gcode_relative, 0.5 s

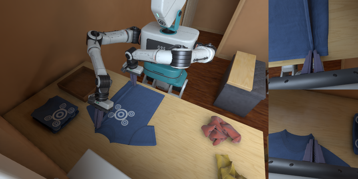R 642 -132 18, 42 0 -91, 0 -100 0, 5. L 250 -130 15, -11 0 -99, 1 -100 0, 5. Base. Camera 880 241 690, -61 -36 -71, -51 86 0

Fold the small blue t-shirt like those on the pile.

T1 G91 G1 X1.4 Y5.4 Z17.5 A0.0 B0.0 C0.0 S6.9
T2 G91 G1 X-0.8 Y5.5 Z16.1 A0.0 B0.0 C0.0 S6.9
